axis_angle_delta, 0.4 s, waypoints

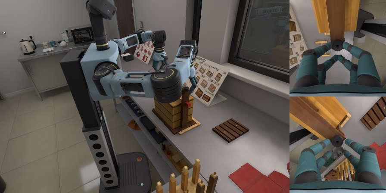R 450 -148 301, 0 0 -100, 87 -49 1, 34, tips 19 -25 131, 19 25 131, -19 25 131, -19 -25 131. L 371 120 300, 0 0 -100, -96 -28 0, 19, tips 20 17 130, 19 -18 130, -19 -3 131, -19 6 131. Base. Camera 183 -857 753, 6 84 -54, 99 -12 -9

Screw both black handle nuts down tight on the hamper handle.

right position: 1.2 -0.1 0.0; rotation: 0.00 0.00 1.00 35.5; gripper: 3.4; thumb: -0.1 0.0 0.0; index: 0.0 0.0 0.0; middle: 0.0 0.0 0.0; ring: 0.0 0.0 0.0
left position: 0.0 0.1 0.2; rotation: -0.43 -0.07 -0.90 0.3; gripper: 0.4; thumb: -0.1 -2.6 -1.4; index: 0.2 4.0 -2.6; middle: 0.0 3.8 -3.2; ring: 0.0 -3.8 -3.1
base: 0.0 0.0 0.0
